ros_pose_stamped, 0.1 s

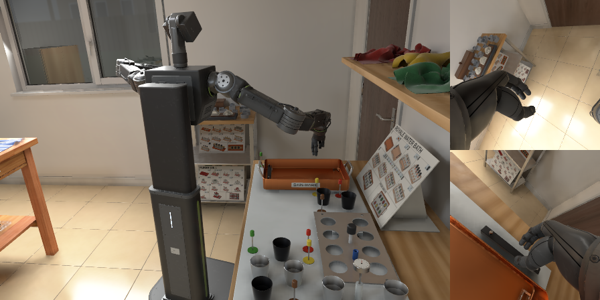R 349 -546 83, -27 -7 -96, 92 27 -27, 21, tips 13 22 105, 20 56 105, 5 56 105, -8 34 55, -18 33 50. L 476 232 256, -29 10 -95, -93 20 30, 21, tips 13 -22 104, 20 -56 106, 5 -56 105, -8 -33 56, -18 -33 50. Base. Camera -1256 -768 709, 86 38 -35, 39 -92 -6
right_pose: {position: {x: 0.3492, y: -0.5459, z: 0.0827}, orientation: {x: -0.594, y: -0.792, z: 0.110, w: 0.085}}
right_gripper: {position: 0.0212}
right_thumb: {thumb_x: 0.0125, thumb_y: 0.0222, thumb_z: 0.1046}
right_index: {index_x: 0.0203, index_y: 0.0557, index_z: 0.1049}
right_middle: {middle_x: 0.0052, middle_y: 0.0563, middle_z: 0.1052}
right_ring: {ring_x: -0.0083, ring_y: 0.0338, ring_z: 0.0553}
right_little: {little_x: -0.0180, little_y: 0.0328, little_z: 0.0501}
left_pose: {position: {x: 0.4765, y: 0.2323, z: 0.2555}, orientation: {x: 0.618, y: -0.771, z: -0.131, w: 0.082}}
left_gripper: {position: 0.0214}
left_thumb: {thumb_x: 0.0128, thumb_y: -0.0222, thumb_z: 0.1041}
left_index: {index_x: 0.0202, index_y: -0.0561, index_z: 0.1056}
left_middle: {middle_x: 0.0049, middle_y: -0.0564, middle_z: 0.1052}
left_ring: {ring_x: -0.0085, ring_y: -0.0334, ring_z: 0.0559}
left_little: {little_x: -0.0176, little_y: -0.0330, little_z: 0.0501}
base: {forward: 0.0000, left: 0.0000, turn_left: 0.000}

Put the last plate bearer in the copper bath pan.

right_pose: {position: {x: 0.3493, y: -0.5462, z: 0.0580}, orientation: {x: -0.594, y: -0.792, z: 0.114, w: 0.085}}
right_thumb: {thumb_x: 0.0126, thumb_y: 0.0220, thumb_z: 0.1046}
right_index: {index_x: 0.0204, index_y: 0.0559, index_z: 0.1049}
right_middle: {middle_x: 0.0052, middle_y: 0.0564, middle_z: 0.1053}
right_ring: {ring_x: -0.0084, ring_y: 0.0338, ring_z: 0.0553}
left_pose: {position: {x: 0.4766, y: 0.2323, z: 0.2555}, orientation: {x: 0.618, y: -0.771, z: -0.131, w: 0.082}}
left_thumb: {thumb_x: 0.0125, thumb_y: -0.0217, thumb_z: 0.1041}
left_index: {index_x: 0.0202, index_y: -0.0564, index_z: 0.1051}
left_middle: {middle_x: 0.0049, middle_y: -0.0559, middle_z: 0.1051}
left_ring: {ring_x: -0.0085, ring_y: -0.0339, ring_z: 0.0556}
left_little: {little_x: -0.0173, little_y: -0.0331, little_z: 0.0503}
